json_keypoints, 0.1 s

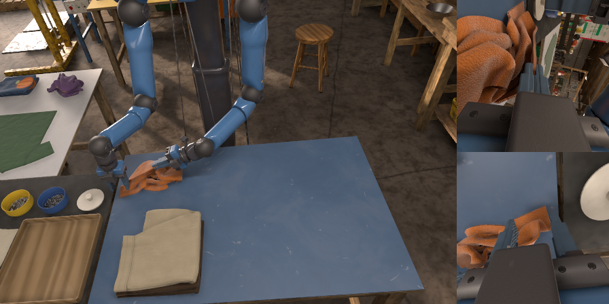R 484 -303 903, 0 0 -100, 14 -99 0, 50. L 377 -179 913, 13 -93 -33, -6 -34 94, 3. Base. Camera 1267 293 1911, -69 -13 -71, -10 99 -8
{"right": {"points": [483.7, -302.9, 1022.8, 478.9, -267.7, 902.9, 488.5, -337.3, 902.7]}, "left": {"points": [361.7, -66.7, 953.0, 376.1, -182.7, 923.7, 377.4, -174.9, 902.3]}, "base": [0.0, 0.0, 0.000]}

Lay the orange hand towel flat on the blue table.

{"right": {"points": [483.7, -302.8, 1022.9, 478.9, -267.7, 903.0, 488.5, -337.3, 902.8]}, "left": {"points": [360.7, -63.7, 965.6, 374.0, -178.8, 932.9, 376.4, -171.5, 914.4]}, "base": [0.0, -0.1, 0.000]}
